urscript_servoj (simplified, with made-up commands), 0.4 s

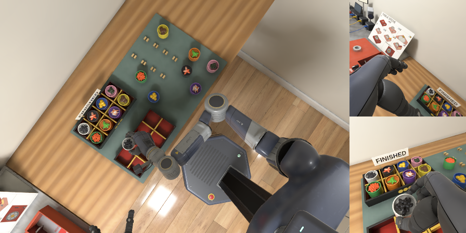R joints 1 65 -73 90 12 -93 127, 559 88 120, 43 49 -76, 76 -65 0, 31, tips 15 15 124, 15 76 126, 7 45 62, -10 43 56, -22 41 51. L joints 68 102 -32 120 75 -106 123, 436 246 412, 66 -45 -60, -53 -84 4, 96, tips 15 12 123, 21 -106 124, 4 -106 125, -13 -107 122, -28 -104 102. Torso joints 543. Camera 450 -70 1060, 2 -5 -100, -82 -57 1
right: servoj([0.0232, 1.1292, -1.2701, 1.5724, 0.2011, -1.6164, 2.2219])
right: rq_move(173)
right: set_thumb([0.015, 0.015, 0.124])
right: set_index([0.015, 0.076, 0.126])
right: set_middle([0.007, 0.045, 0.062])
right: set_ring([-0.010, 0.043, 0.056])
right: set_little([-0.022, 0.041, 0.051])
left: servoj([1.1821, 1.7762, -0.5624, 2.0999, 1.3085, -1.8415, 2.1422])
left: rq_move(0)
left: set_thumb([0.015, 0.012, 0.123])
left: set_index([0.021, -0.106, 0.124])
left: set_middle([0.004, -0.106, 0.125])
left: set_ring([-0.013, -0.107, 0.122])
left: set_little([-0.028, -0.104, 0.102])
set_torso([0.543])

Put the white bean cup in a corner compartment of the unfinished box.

right: servoj([-0.2364, 1.1622, -1.2524, 1.3595, 0.1642, -1.6610, 2.3493])
right: rq_move(214)
right: set_thumb([0.016, 0.027, 0.123])
right: set_index([0.016, 0.063, 0.124])
right: set_middle([0.007, 0.044, 0.063])
right: set_ring([-0.011, 0.043, 0.055])
right: set_little([-0.021, 0.041, 0.051])
left: servoj([1.1792, 1.7796, -0.5630, 2.0990, 1.3089, -1.8421, 2.1448])
